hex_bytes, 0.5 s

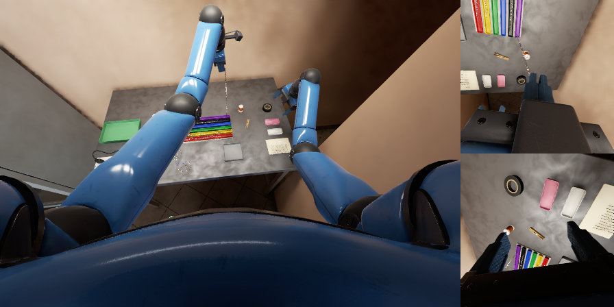R 268 647 613, -22 93 28, 48 35 -81, 94. L -41 482 679, 8 95 29, -13 -28 95, 5. Camera 847, 0 89 45, 100 0 0

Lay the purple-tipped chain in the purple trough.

8008008008008008000007E18018458127FF80BF00
